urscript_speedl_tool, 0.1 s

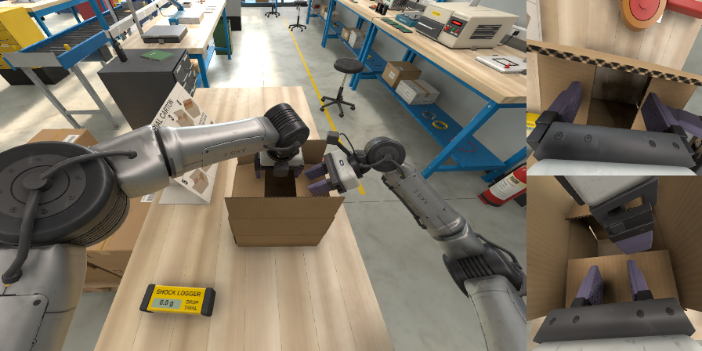R 132 407 320, -82 57 -2, -3 -1 100, 40. L 39 399 354, -2 97 24, 100 1 3, 94. Base. Head -12 50. Camera 624, 0 77 64, 100 0 0

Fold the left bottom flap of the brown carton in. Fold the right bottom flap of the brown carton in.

speedl(in_tool([-0.007, 0.000, 0.005, 0.00, 0.00, 0.00]), a=5) # right
rq_move(146) # right
speedl(in_tool([-0.009, 0.011, 0.051, 0.00, 0.00, 0.00]), a=5) # left
rq_move(0) # left
set_base([0.000, 0.000, 0.00])
set_head([0.00, 0.00])
